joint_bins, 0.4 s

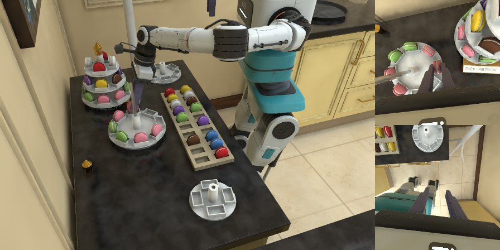R joints 134 52 -88 134 -45 97 -95, 240 -179 249, 0 0 -100, 0 -100 0, 50. L joints 107 39 -113 92 -94 69 65, 579 224 71, 30 6 -95, 18 -98 -1, 21. Torso joints 391. Base. Camera 472 1120 707, -7 -76 -64, -99 10 -1

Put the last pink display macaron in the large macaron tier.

128 128 128 128 128 128 128 100 124 128 125 129 124 123 131 72 128 128 128 128
